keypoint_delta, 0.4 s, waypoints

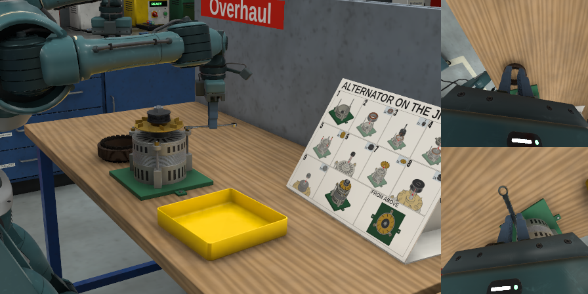R -17 411 1456, 0 100 3, 15 3 -99, 11. L -315 291 1721, -1 100 -1, 100 1 3, 14. Base. Camera 547, 0 31 95, 100 -1 0

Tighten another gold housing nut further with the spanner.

R502500492503501481497499501 L500499498500500500500500500 B500500500
